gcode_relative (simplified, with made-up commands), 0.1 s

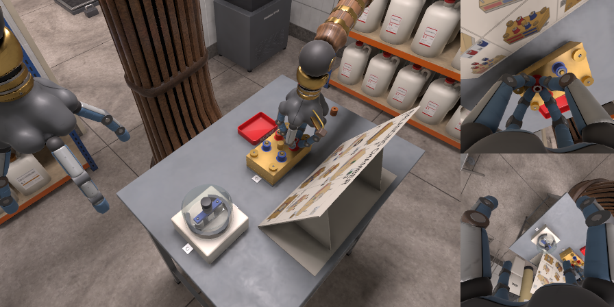R 412 -628 372, 0 0 -100, 10 99 0, 195, tips 0 -110 179, 109 0 179, 0 109 179, -109 0 179. L 586 -102 98, -4 -4 -100, 14 -99 3, 18, tips 0 19 178, 19 0 178, 0 -19 179, -19 0 178. Base. Camera 868 -687 816, -43 46 -78, 76 65 -5

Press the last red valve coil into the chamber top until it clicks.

T2 G91 G1 X-0.2 Y-0.3 Z-0.6 A0.0 B0.0 C0.0 S3.7
